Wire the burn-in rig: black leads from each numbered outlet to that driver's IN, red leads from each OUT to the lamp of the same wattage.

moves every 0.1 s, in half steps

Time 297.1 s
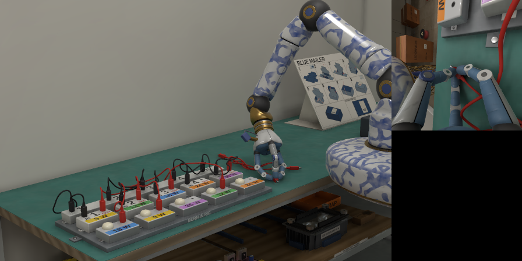C514 R556648690514574434485568572005t500491645i511502645m489502645e589532726

R500492500t500515491i475491482m525491483
R500482502
R499474504t500511493m526490482
R494462511502498502500
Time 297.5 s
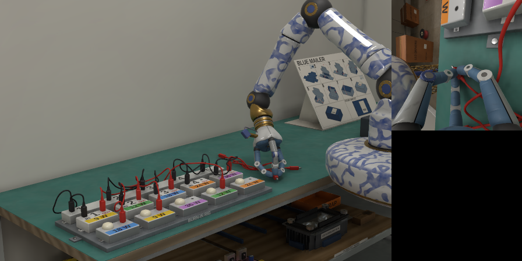C514 R556645690514574434485567573003t500494643i511502645m489503645e590529725

R488450520501496506500t500510494i474490481
R482434529500496510500
R477420534502494513500
R470406537503492517500
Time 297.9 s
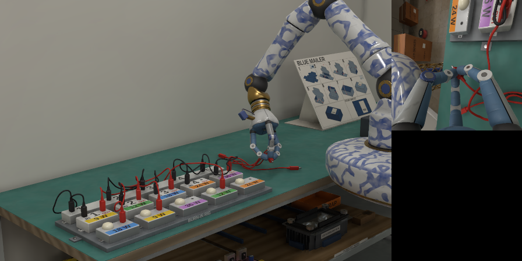C514 R552631696510576436478565573003t500494643i511502645m489503645e596521722

R466394536504488521500t500510495i473491481m527491482
R463388531505486525500
R458388524506482530500
R454388513509478538500
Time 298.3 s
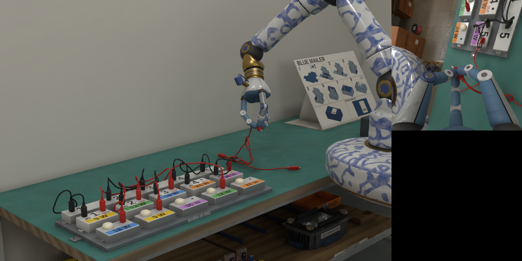C514 R544611702503579439463558573003t500494643i511503645m489503645e604512715

R449392502513472546500t500509495m528491480
R442402486520466555500
R435418471526460562500t500508495i472491480
R433448456532456564500
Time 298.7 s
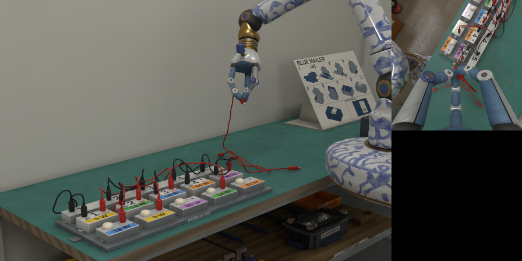C514 R530588700484585449426524563003t500494643i511503645m489503645e611504706

R433478446536454562500
R435512438541454559500
R440540435546456556500
R444566432547458550500
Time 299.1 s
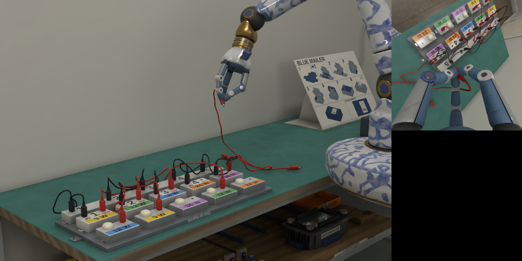C514 R516589688461585465410472533003t500494643i511503645m489503645e613501698

R450586433546462544500t500507496i471492479
R459600439542468537500
R470604445537476530500
R479602451530482522500t500507497i472492480m528492480
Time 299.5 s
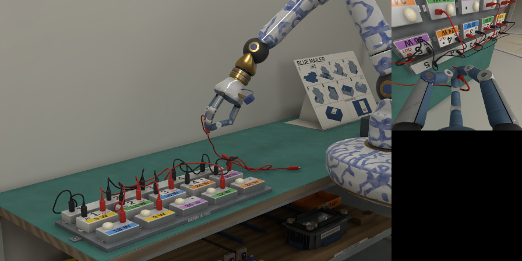C514 R507608676445581479418443498003t500494643i510503645m489503645e603505698

R486594458524486515500m529492480
R492580468518490512500t500506497
R495570473513494507500
R498552481505498503500t500515491i475489483m525489483
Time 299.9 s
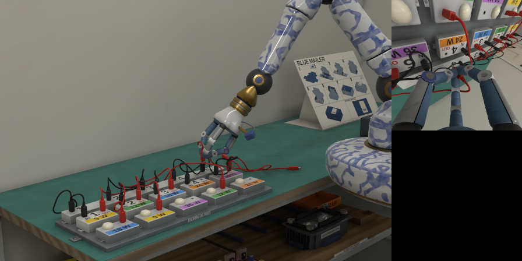C514 R504625669439578485424437483003t500494644i510503645m489503645e589511693

R499538485502498500500
R502522492t500514491
R501510496
Ri475488482
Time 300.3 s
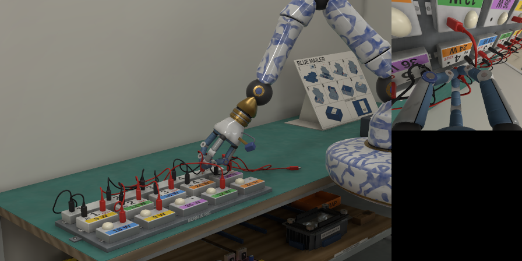C514 R504630666439578485424437482002t500496643i511503645m489504645e585514692

hold
hold
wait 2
R499504504498500498500
R496508509497500495500
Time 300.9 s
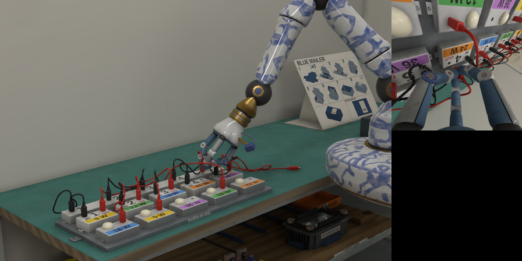C514 R504631667440578485424438482002t500496643i511503645m489504645e585514692

R496514507
R498516502
R500516498
R500514500
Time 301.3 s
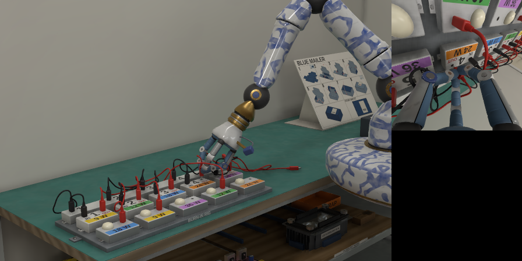C514 R503635668441579484423439483002t500496643i511503645m489504645e583517694

R500514500
R500514500
R500518500
R500518500
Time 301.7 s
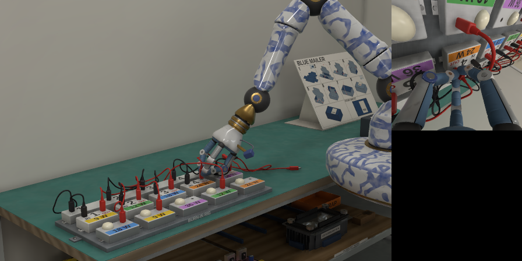C514 R504637668440579484423438483001t500498641i511503645m489504645e581518695

R500516500
hold
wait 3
R500502500t500508495i477490485m522489485
R502498500t500497500i489497493m511495493
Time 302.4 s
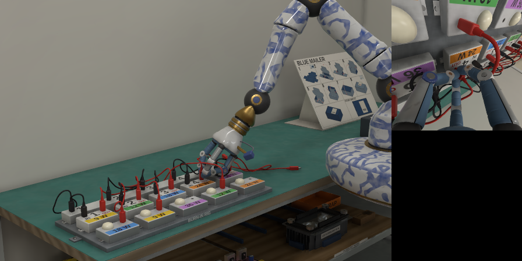C514 R503637668440579484423438483001t500498641i511503645m489504645e580519695

R506490501t500485504i503505500m497504500
R512480502t500481505i508508501m492507501
R518466504t500483504i508509501m491508501
R524456505501500496500t500492502i507507501
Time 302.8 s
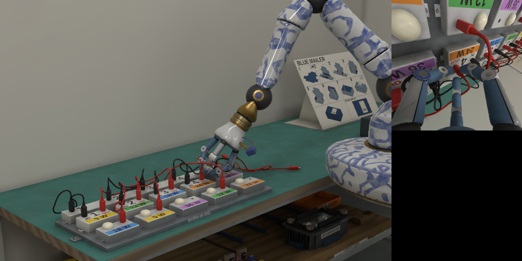C514 R506633668441579484423438483023t500480646i517509646m483510646e584516695

R533452509501502486500i503503501m497502501
R549452512501502476500
R573460523503502464500i499499500m501499500
R593474533505502454500
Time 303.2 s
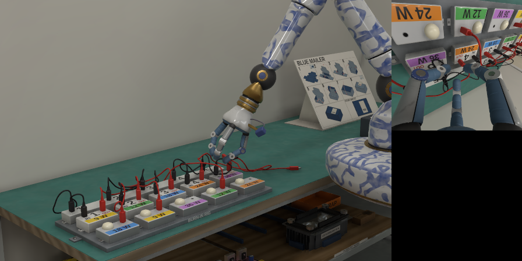C514 R516624671454587486414452483030t500478647i520512647m480512647e596506689

R605488544506502448500
R607500556507502444500
R605512568508504440500
R599520575508504438500
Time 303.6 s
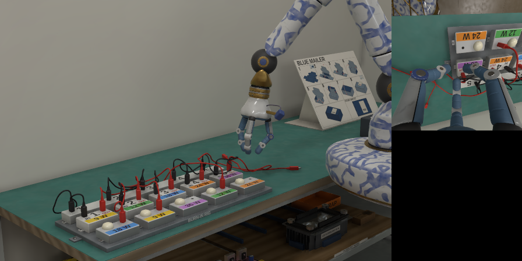C514 R540624683490599491402488483028t500478647i519511647m481511646e601502685

R589528585511504435500
R575534593513504433500
R557540593513504433500
R543544590515504436500
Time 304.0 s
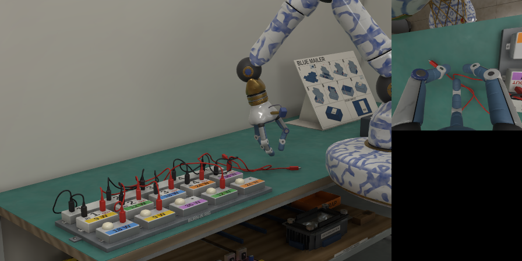C514 R557630701535594498407534487028t500478647i519511646m481511646e588511691

R527544577513504444500
R518542561513502454500
R516538540510500469500
R514530521506500481500
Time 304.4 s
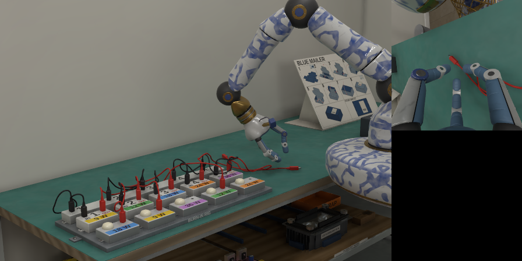C514 R562638715564577504423564493028t500478647i519511646m481511646e572528695

R511516508
R505508503
hold
hold
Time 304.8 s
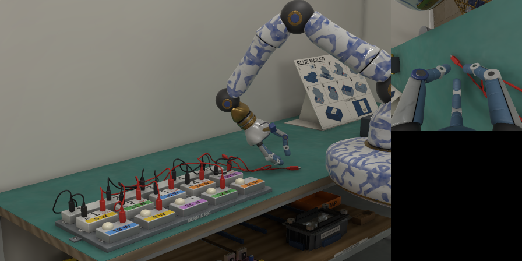C514 R564641716567574505426567494028t500478647i519511646m481511646e570531696

hold
R529506498
R554514496
R547520497500500498500
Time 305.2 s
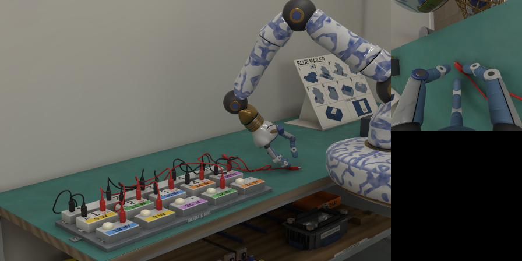C514 R571642716566575505426567494028t500478647i519511646m481511646e572529696

R524526501
R510526500
R504518501
R502510500
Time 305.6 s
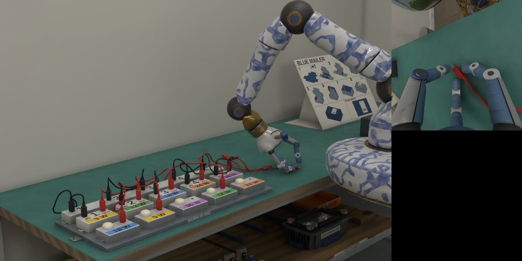C514 R573647716567574506426567494026t500478647i518508645m481508645e570531697

R502506500m500502501
Ri501504502m499504502
Ri501505502m499505502
Rt500503500i499503502m501503502
R502506500t500505500i497501501m503501501
R502510500t500505500i496501501m504501501
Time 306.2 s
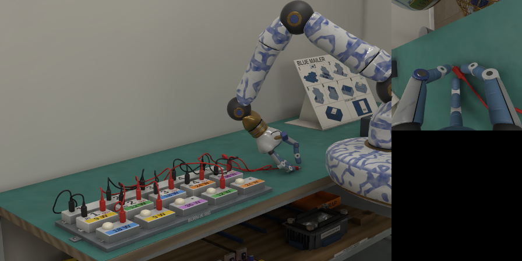C514 R573647716567574506426567494023t500479647i518507646m482507646e570531697

R502510500t500505500i496501501m504501501
Rt500505500i497502502m504502502
Rt500505500i496502502m504502502
R502506500t500505500i496502501m504502501
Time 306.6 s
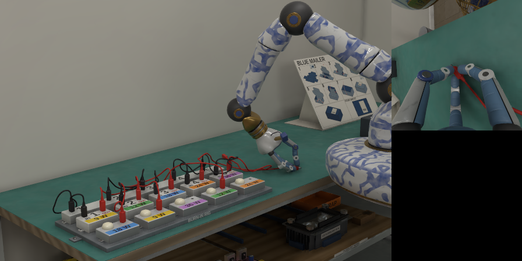C514 R573648716567574506426567494011t500486647i513503646m487503646e570532697

Rt500501499i498504500m502503500
Rt500509495i489499495m511498495
Rt500516490i480493487m520493487
Rt500521487i474490482m526490482
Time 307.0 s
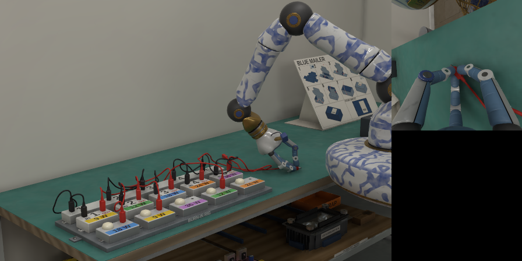C514 R573648716567574506427568494007t500488646i511502645m489502645e570532697

Rt500519489i475490483m525490483
hold
Rt500516491
hold
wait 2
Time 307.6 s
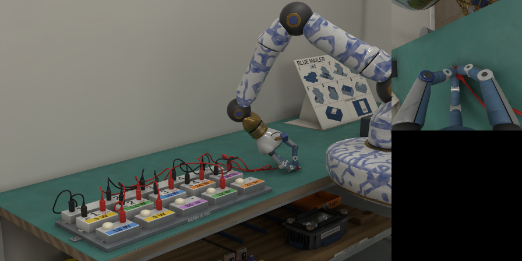C514 R573648716568573506427568494005t500491644i511502644m489502645e570532697

R500504500
R500498500
R500492500
R500484500t500514493i474491483m525491483
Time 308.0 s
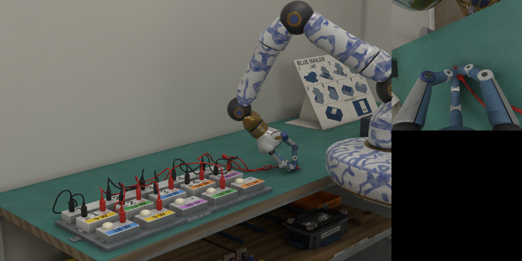C514 R573646716567574506426568494003t500494643i511502645m489502645e570531697

R500474498502500502500
R504464489509504508500t500511494i474490482m526490482
R505454476519508516500
R495446456533516527500t500510494i473490481m526490481
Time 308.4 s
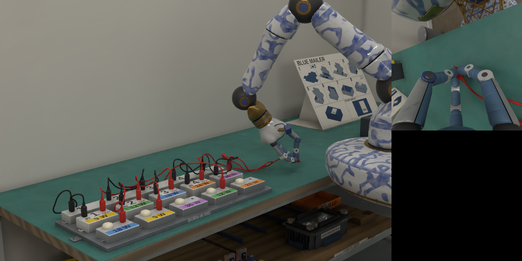C514 R573639712561579510421561504003t500494644i511503645m489503645e576523692

R480444439545524538500
R464448425549530549500
R453456417548534555500
R444466415544536558500i473490480m527491481
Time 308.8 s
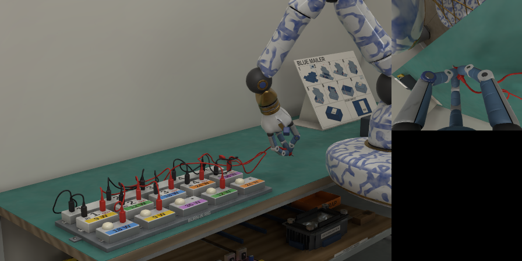C514 R564629697533589530410521538003t500494644i511503645m489503645e590508674

R438474414539536561500
R436480414532536564500
R435484416527538569500t500509495i472490480
R436492422523536570500m528491480
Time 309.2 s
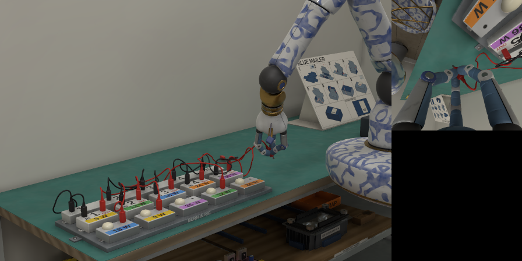C514 R550625679500589546426469560003t500494644i511503645m489503645e599505659

R439502427519532569500i472491480
R449516441512528564500
R457526459505522554500
R470530478503514537500
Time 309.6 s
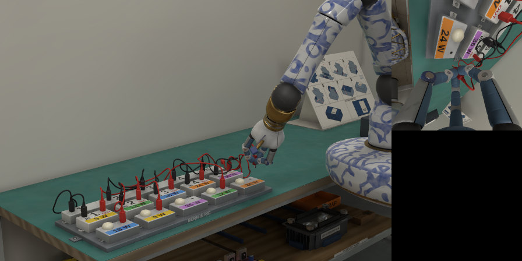C514 R539628668474580554458440568003t500494644i511503645m489503645e601510641

R481528492502506519500
R490518498500502508500
R496508499t500508496i471491480m529492480
R500502502
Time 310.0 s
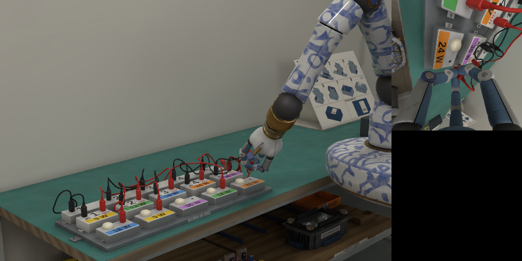C514 R537631667470578555463437569003t500494644i511503645m489503645e599514635

hold
hold
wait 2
R499512504502500498500t500507496i471492480m528493480
R499524506501500496500
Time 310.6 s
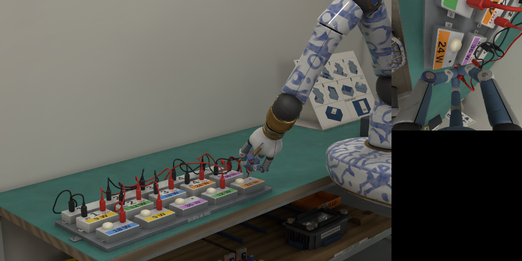C514 R537631667470578555463437569003t500494644i511503645m490503645e599515634

R499524504501500496500
R502516502t500506497
R500512500
R500514500m529493480
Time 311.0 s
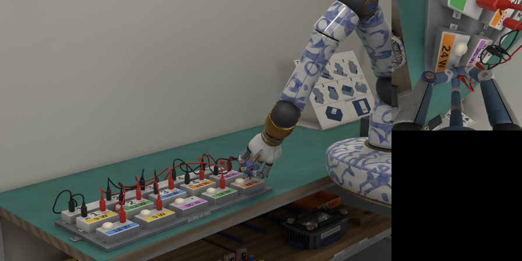C514 R537636668472578556462437568003t500494644i511504645m489504645e596518632

R500518502t500505497i471492479
R500518502
R500516502t500503498
Rt500503499
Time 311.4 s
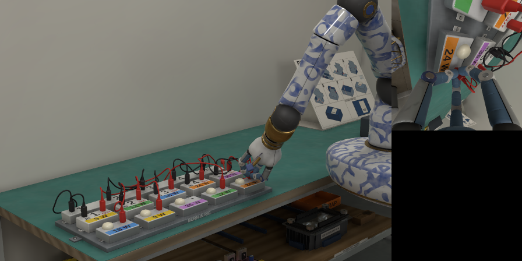C514 R537638668472578556462437568003t500495643i511505645m490505645e595519631

Rt500502499m529492479
hold
Rt500502499
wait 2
R500504502t500501499i484494491m516495491
R500498500t500500499i499500500m501500500
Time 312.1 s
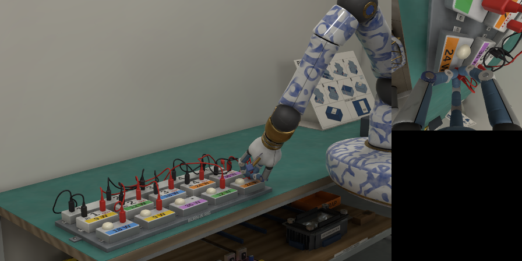C514 R537638668472578556462437568004t500495643i511505645m489505645e595519631

R503490496t500499500i501500500m499500500
R506480491t500499500i501501500m499501500
R509466485t500497500i501501499m499501499
R509456484500498498500t500497500i501502499m499502499
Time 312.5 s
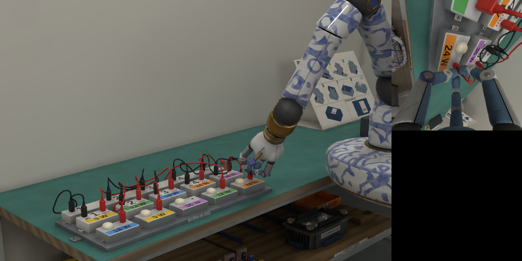C514 R538633666472578556461437568008t500493643i513506645m487506645e598516633

R506446489507484485500t500491502i504504501m496504501
R502438500515466468500t500490503
R494442521521450455500t500491503m496503502
R486452540525438446500t500494502
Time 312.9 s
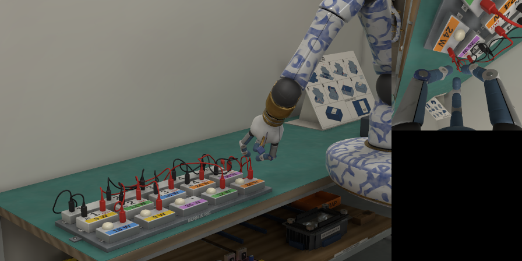C514 R538621667475578557430444545021t500482646i517509646m483509646e602508643

R481468555526434440500
R479480565524434440500
R476492571522436439500
R474502576522434439500i501501501
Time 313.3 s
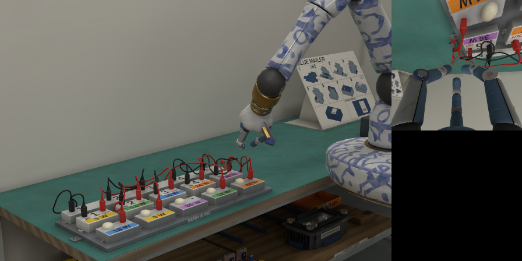C514 R533617681481577561402479496023t500480646i517509646m483510647e598507652

R474510580520434439500
R473514584519434436500
R473522584517434436500
R471528584515434436500
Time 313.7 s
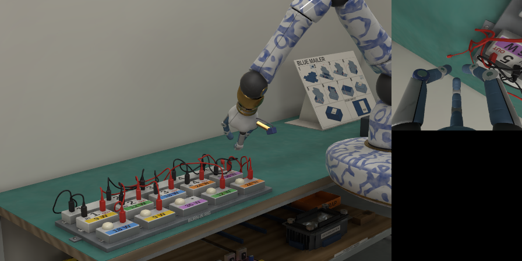C514 R527621699487577563417527451024t500480647i518510647m483510647e589510660

R471534584515434436500
R473540586513436435500
R476544581510438439500
R479548575510440441500
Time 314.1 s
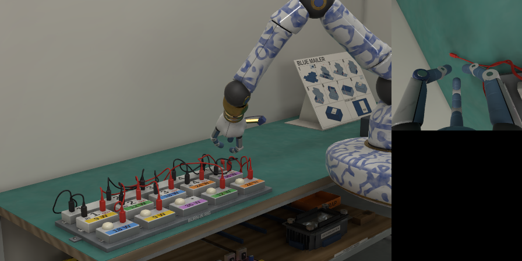C514 R521630717493575565468560427024t500480647i518510647m483510647e578518669

R483548562508450451500
R489544547506462462500
R494534531503474476500
R498526522503486486500
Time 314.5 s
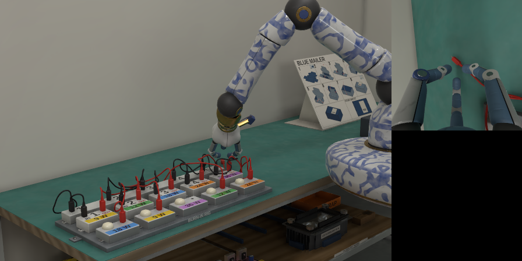C514 R519639726496574567503567426024t500480647i518510647m483510647e570526676

R498514512
R499506506
hold
hold
hold
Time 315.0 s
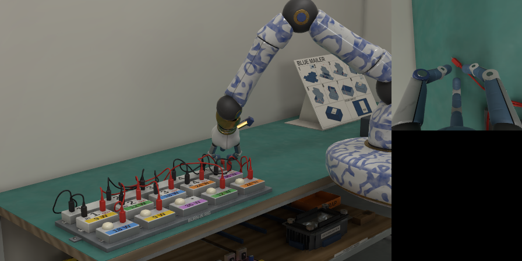C514 R519640727496574567504567426024t500480647i518510647m483510647e569528677

R502508523498498500500
R504516544498494500500
R502524541
R499528524
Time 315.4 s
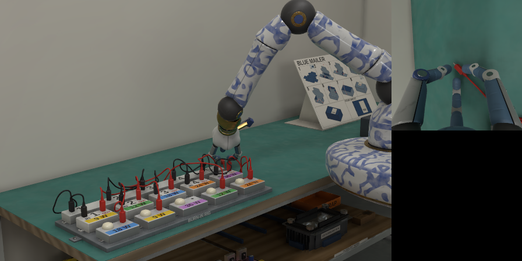C514 R519643734494575566506567426024t500480647i518510647m483510647e568530680

R500524512500500500500
R499518504
R500510500
Ri500502500
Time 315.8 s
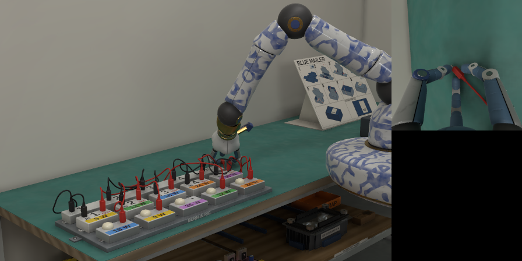C514 R519647735494575566506567426023t500480647i518507646m483508646e566533680

Rm499503501
Ri500505501m499504501
Rt500503500i498503501m502502501
R502506502t500505500i496501501m504500501
R500510502t500505500
